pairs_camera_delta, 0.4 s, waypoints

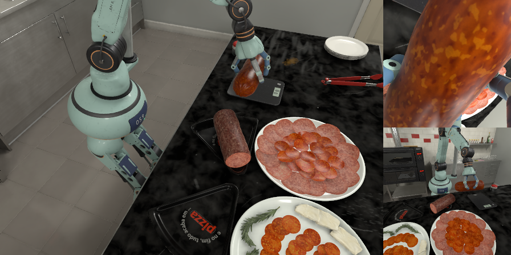R 228 -181 964, 34 75 57, 83 4 -55, 72, tips 0 -60 146, 23 27 144, -23 27 144. Camera 733, -1 -70 -72

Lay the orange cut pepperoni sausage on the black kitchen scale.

position x=+35 y=-51 z=+74 rotation rx=+0.4 ry=-2.6 rz=-2.8 grip=-15 thumb thumb_x=+0 thumb_y=+41 thumb_z=-7 index index_x=-23 index_y=-27 index_z=-14 middle middle_x=+22 middle_y=-27 middle_z=-14
